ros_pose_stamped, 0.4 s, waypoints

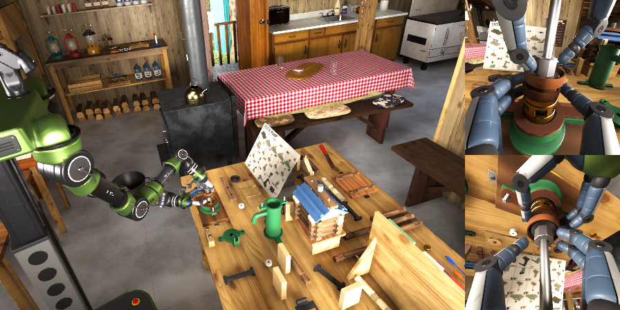R 652 -5 159, 37 10 -92, -26 97 0, 44, tips 0 -31 145, 12 30 146, -12 30 146. L 647 1 110, 97 -26 1, -26 -97 0, 49, tips 0 34 145, 12 -32 146, -12 -34 146. Base. Camera 77 -1214 1190, 44 72 -54, 83 -56 -7
right_pose: {position: {x: 0.6524, y: -0.0048, z: 0.1585}, orientation: {x: -0.128, y: 0.972, z: 0.027, w: 0.196}}
right_gripper: {position: 0.0437}
right_thumb: {thumb_x: 0.0000, thumb_y: -0.0307, thumb_z: 0.1453}
right_index: {index_x: 0.0115, index_y: 0.0302, index_z: 0.1461}
right_middle: {middle_x: -0.0115, middle_y: 0.0299, middle_z: 0.1465}
left_pose: {position: {x: 0.6467, y: 0.0013, z: 0.1099}, orientation: {x: 0.699, y: -0.090, z: 0.703, w: 0.092}}
left_gripper: {position: 0.0495}
left_thumb: {thumb_x: 0.0000, thumb_y: 0.0337, thumb_z: 0.1448}
left_index: {index_x: 0.0115, index_y: -0.0321, index_z: 0.1458}
left_middle: {middle_x: -0.0115, middle_y: -0.0336, middle_z: 0.1461}
base: {forward: 0.0000, left: 0.0000, turn_left: 0.000}

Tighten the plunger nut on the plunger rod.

right_pose: {position: {x: 0.6515, y: -0.0046, z: 0.1589}, orientation: {x: -0.128, y: 0.972, z: 0.027, w: 0.197}}
right_gripper: {position: 0.0440}
right_thumb: {thumb_x: 0.0000, thumb_y: -0.0310, thumb_z: 0.1452}
right_index: {index_x: 0.0115, index_y: 0.0299, index_z: 0.1461}
right_middle: {middle_x: -0.0115, middle_y: 0.0304, middle_z: 0.1464}
left_pose: {position: {x: 0.6457, y: 0.0012, z: 0.1110}, orientation: {x: 0.701, y: -0.094, z: 0.701, w: 0.096}}
left_gripper: {position: 0.0546}
left_thumb: {thumb_x: 0.0000, thumb_y: 0.0371, thumb_z: 0.1452}
left_index: {index_x: 0.0115, index_y: -0.0351, index_z: 0.1461}
left_middle: {middle_x: -0.0115, middle_y: -0.0366, middle_z: 0.1463}
base: {forward: 0.0000, left: -0.0002, turn_left: 0.000}
